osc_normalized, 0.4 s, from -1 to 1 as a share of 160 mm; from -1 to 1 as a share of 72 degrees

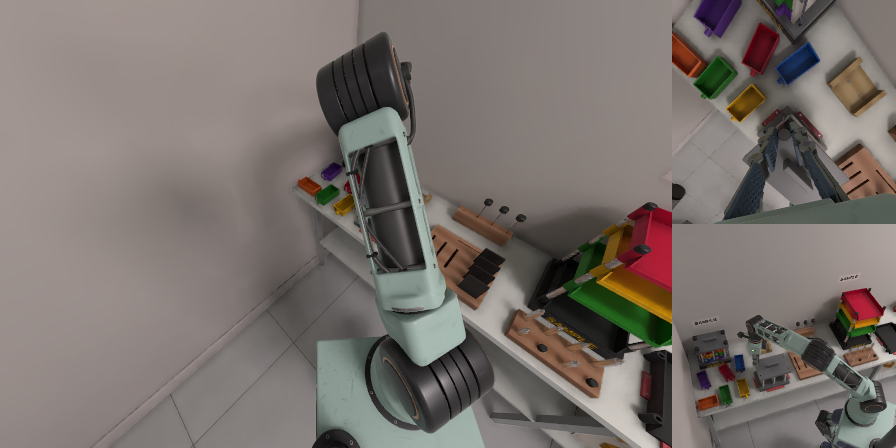R 591 -46 136, 0 0 -100, 26 -97 0, 23. Base. Camera -4 130 647, 63 -3 -78, -6 -100 0

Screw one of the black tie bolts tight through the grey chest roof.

[0.001, 0.000, -0.002, 0.000, -0.001, 0.711, 0.53, 0.000, 0.000, 0.000]
